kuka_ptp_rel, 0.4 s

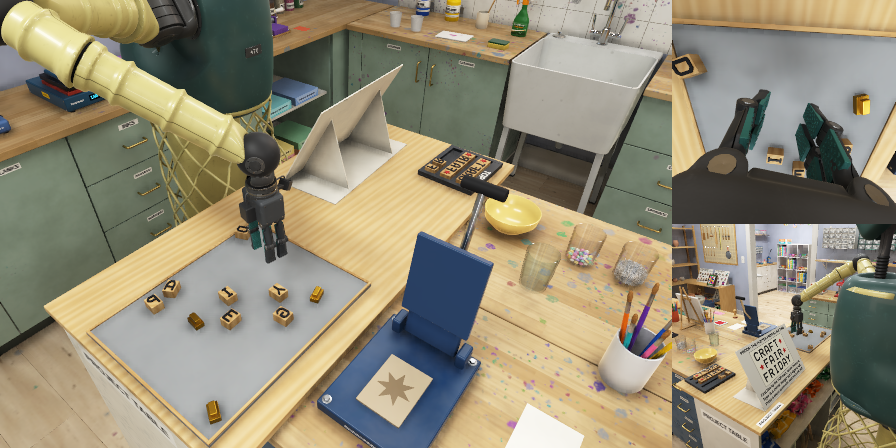R joints 124 56 31 110 99 57 -38, 668 -404 87, 0 1 -100, 98 -19 0, 46. Torso joints 756. Base. Camera 1296 -906 770, -51 60 -62, 76 65 0

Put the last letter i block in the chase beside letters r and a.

PTP_REL {A1 1.13, A2 6.18, A3 -2.36, A4 -3.71, A5 -0.62, A6 1.32, A7 -14.28}
